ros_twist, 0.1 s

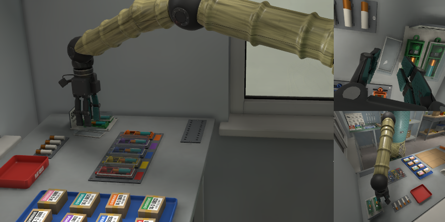R 993 -475 60, -1 0 -100, 0 -100 0, 49. Base. Camera 188 883 655, 34 -87 -35, -94 -35 -4

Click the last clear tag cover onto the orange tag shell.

twist: {linear: {x: 0.000, y: 0.000, z: 0.000}, angular: {x: 0.00, y: 0.00, z: 0.00}}
gripper: {position: 0.049}
cmd_vel: {linear: {x: 0.000, y: 0.000}, angular: {z: 0.00}}
